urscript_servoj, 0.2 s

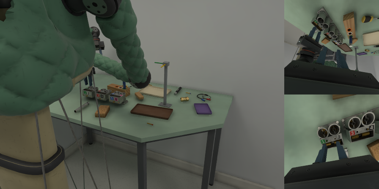R joints 41 0 -70 85 35 -98 80, 635 260 112, 4 0 -100, -17 -99 0, 30. L joints 53 41 -58 81 101 -102 77, 774 252 260, -50 -42 -75, 64 -76 0, 30. Torso joints 930. Base. Camera -571 -628 658, 85 35 -40, 37 -93 -1
servoj([0.7096, -0.0007, -1.2182, 1.4812, 0.6163, -1.7106, 1.4039]) # right
rq_move(185) # right
servoj([0.9205, 0.7078, -1.0041, 1.4082, 1.7675, -1.7871, 1.3389]) # left
rq_move(184) # left
set_torso([0.930])
set_base([0.000, 0.000, 0.0000])

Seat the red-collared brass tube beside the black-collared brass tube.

servoj([0.6558, 0.0571, -1.1499, 1.5745, 0.6353, -1.7773, 1.5192]) # right
servoj([0.9206, 0.7079, -1.0042, 1.4091, 1.7674, -1.7871, 1.3398]) # left
set_base([0.000, 0.000, 0.0002])
